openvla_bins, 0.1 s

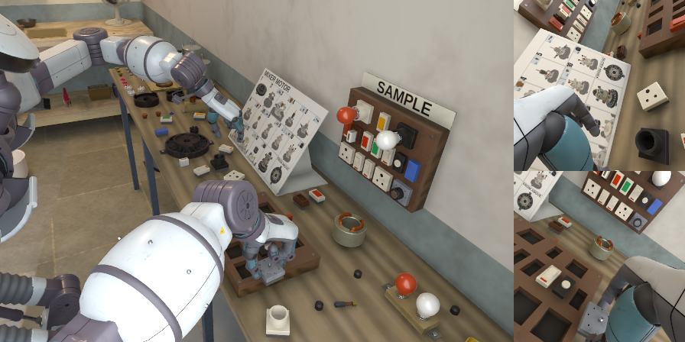R 28 200 791, -4 83 55, 86 -25 45, 24, tips 22 26 153, 22 88 155, 9 54 83. L -95 -119 1264, 6 67 74, -94 -21 26, 34, tips 21 -20 154, 21 -96 155, 9 -54 93. Camera 686, 4 -84 -54

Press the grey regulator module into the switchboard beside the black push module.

116 123 134 129 131 131 20 128 128 128 128 128 128 128 128 128 125 128 143 130 132 129 75 128 128 128 128 128 128 128 128 128
